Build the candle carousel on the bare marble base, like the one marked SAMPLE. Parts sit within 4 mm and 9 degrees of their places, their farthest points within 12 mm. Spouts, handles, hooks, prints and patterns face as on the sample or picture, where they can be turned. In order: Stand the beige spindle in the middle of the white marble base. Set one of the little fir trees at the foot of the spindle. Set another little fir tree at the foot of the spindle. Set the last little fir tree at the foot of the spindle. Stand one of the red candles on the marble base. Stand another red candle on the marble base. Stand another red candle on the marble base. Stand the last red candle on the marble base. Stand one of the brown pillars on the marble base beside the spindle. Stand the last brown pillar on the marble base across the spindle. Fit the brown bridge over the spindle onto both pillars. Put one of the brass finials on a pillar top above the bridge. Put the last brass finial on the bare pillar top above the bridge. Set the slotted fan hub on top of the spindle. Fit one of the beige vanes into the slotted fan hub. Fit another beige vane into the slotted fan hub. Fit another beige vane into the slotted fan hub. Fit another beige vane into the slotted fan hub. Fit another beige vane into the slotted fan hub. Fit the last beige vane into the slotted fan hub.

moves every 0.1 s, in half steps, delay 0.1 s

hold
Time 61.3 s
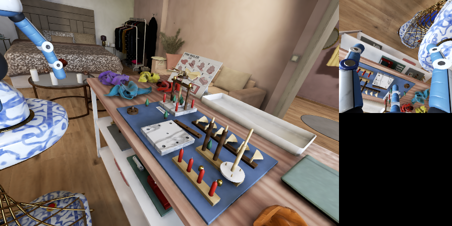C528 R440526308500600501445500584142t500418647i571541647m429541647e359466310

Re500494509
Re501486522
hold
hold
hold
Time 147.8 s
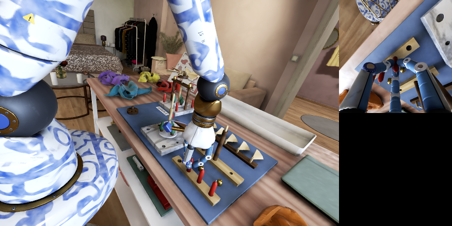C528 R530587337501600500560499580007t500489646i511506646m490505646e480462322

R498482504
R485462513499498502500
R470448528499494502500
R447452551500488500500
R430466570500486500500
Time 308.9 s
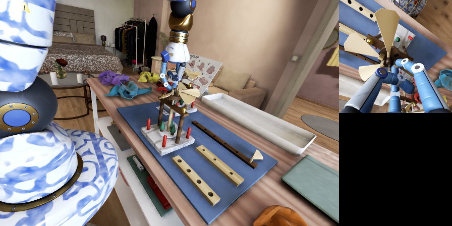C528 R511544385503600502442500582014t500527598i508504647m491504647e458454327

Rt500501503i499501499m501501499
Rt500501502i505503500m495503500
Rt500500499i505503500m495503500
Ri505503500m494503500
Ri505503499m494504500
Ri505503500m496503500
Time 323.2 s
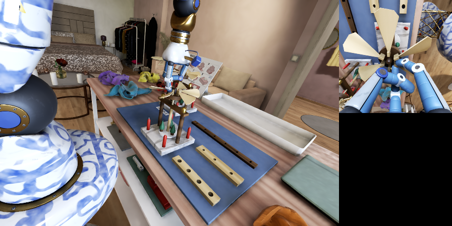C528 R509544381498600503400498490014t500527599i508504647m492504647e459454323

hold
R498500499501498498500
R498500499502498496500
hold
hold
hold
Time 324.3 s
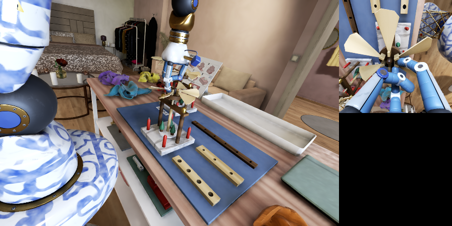C528 R509544381499600504401500489022t500528601i513507647m487507647e458454323

Rt500499498m497502500
Rt500499498
Ri500501500
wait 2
Rt500500501
Rt500501502
R500498500t500489524i498498500m503499500
R500488500t500456545i502501500m498502500
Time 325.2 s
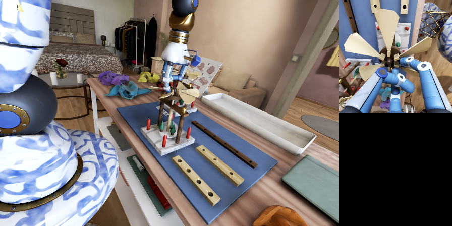C528 R509544381499600504401500489028t500528600i516510647m483509647e458454323

R500474500t500449541i508504500m493505500
R500462500498508499500t500452524i513507500m487508499
R498456499498518499500t500468507i516509500m484509500
R500454500498528499500t500476502i516510500m483509500
R503454499497536501500t500483501i513508500m486508500
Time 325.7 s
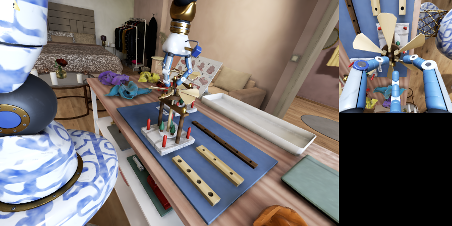C528 R509537382500600503400500496044t500471646i526515647m474515646e456453322

R504456500497540501500m491505500
R504458502500540500500
R502458501500538500500i502501500
R504458502497538501500
R506460501497540501500
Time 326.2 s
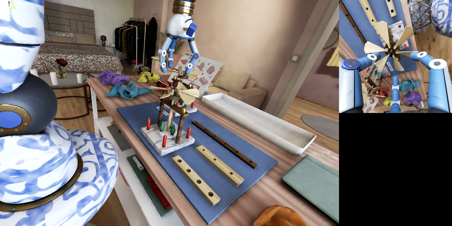C528 R510525382501600503405500530075t500455647i539523647m461523647e454453321

R508462501498540499500
R509462500498540499500
R508462501497538501500
R510466502499534502500
R508472501500530500500
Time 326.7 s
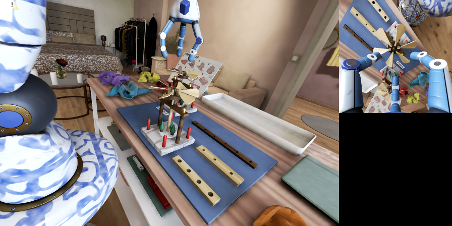C528 R512514382501600500422500562075t500454647i539523647m460523647e456453322

R506482501498522499500
R504488500498514499500
hold
hold
R500500500
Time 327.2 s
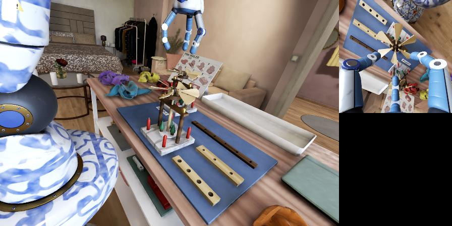C528 R513510382501600500434501575075t500454647i539523647m460523647e457454323

hold
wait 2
R500508500500496500500
R500520500502490501500
R500538500502482501500
R500556500500474500500
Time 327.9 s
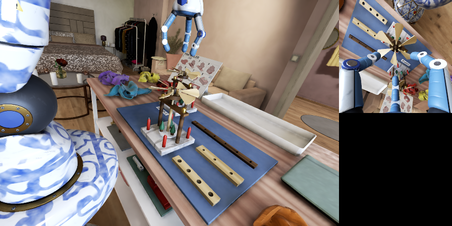C528 R513512382501600500432500573075t500454647i539523647m460523647e457454323

R499570502499466502500
R499576502501462503500
R498574499502464501500
R498564499503470499500
R500546500500478500500
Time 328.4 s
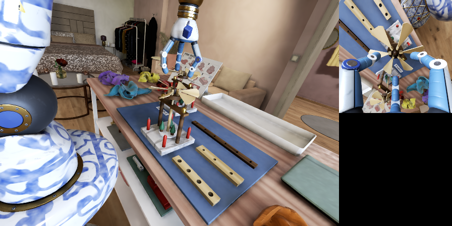C528 R513530382499600500413499550075t500454647i539523647m460523647e458454323

R500528500500486500500
R500512500
hold
hold
hold
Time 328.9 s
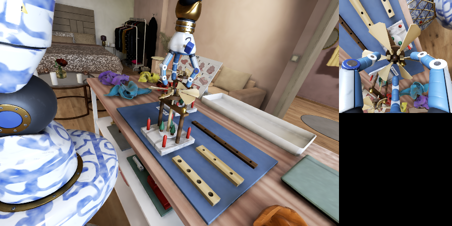C528 R513537382500600501408499539075t500454647i539523647m460523647e460454324

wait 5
R500506500
R500514500
R500528500
R500538500
R500542500
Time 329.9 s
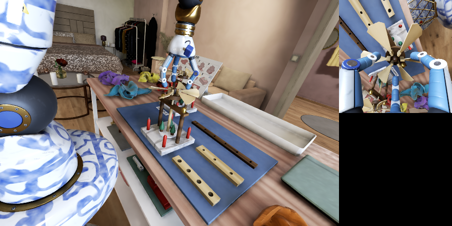C528 R513540382500600501408499539075t500454647i539523647m460523647e460455325

R500540500
R500530500
R500520500
hold
hold
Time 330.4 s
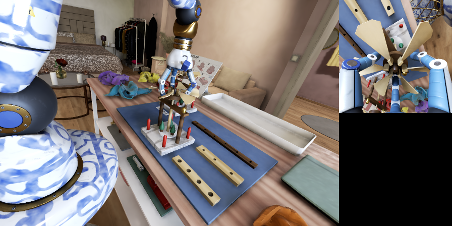C528 R513549382500600500408499539075t500454647i539523647m460523647e463456326

hold
Rt500506500i495497500m505497500
Rt500512500i490494500m510494500
Rt500512500i490494500m510494500
Rt500503499i497498499m503498499
Rt500506498i493496498m507496498
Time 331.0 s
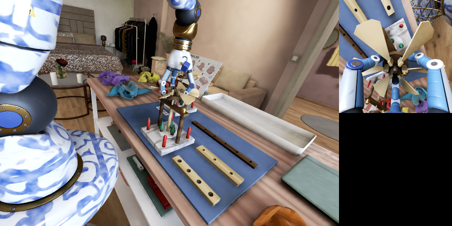C528 R513549382500600501408499539058t500464647i532519647m468519647e463456326

Rt500509497i489493497m510494497
Rt500510498i488493497m511494497
hold
Ri490494497
hold
hold
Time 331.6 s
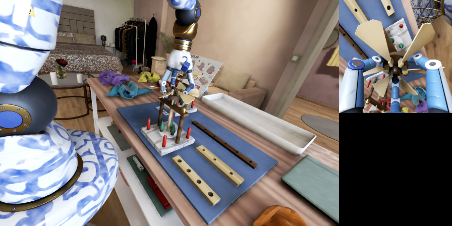C528 R513549382500600501408499539053t500466646i530518646m470517646e463456326

hold
R500500500500504500500
R500500500500508500500
R500500500500508500500
R500500500500508500500
R500500500500510500500
R500500500500510500500
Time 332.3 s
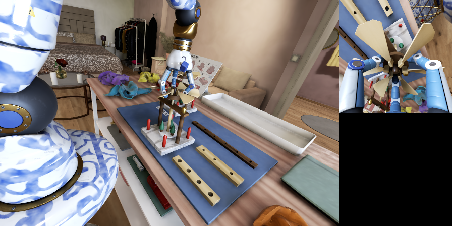C528 R513549382500600501410500545053t500466646i530518646m470517646e463456326

R500500500500510500500
R500500500500510500500
R500500500500508500500
R498500499500508500500
R498500499500510500500
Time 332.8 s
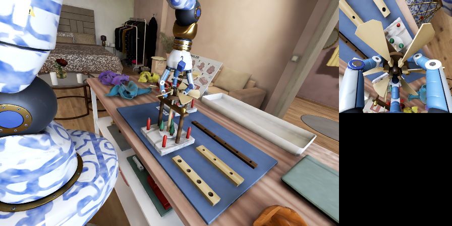C528 R513549382500600501415500552053t500466646i530518646m470517646e463455326

R500500500500508500500
R500504500i491493497m510494497
R500506500
R500506500500498500500
R500506500500494500500
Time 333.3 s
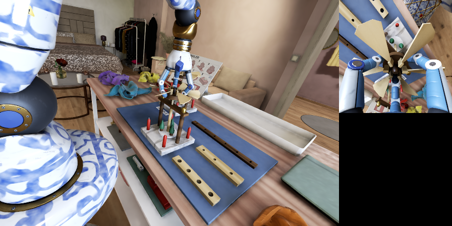C528 R513549382500600501418500557053t500466646i530518646m471517646e462455326

R500506500500490500500
R500506500499490502500
R500506500499490502500
R500506500500490500500
R498504499500490500500
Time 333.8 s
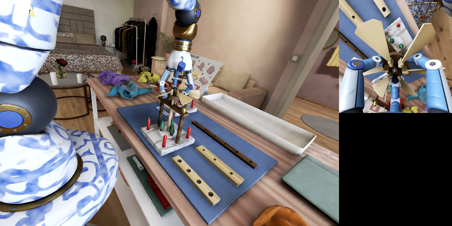C528 R513550382500600501414499551053t500466646i530517646m471516646e463456326

R498504499500490500500
R500504500500490500500
R500504500499490502500
R500506500499490502500
R501504498500492500500
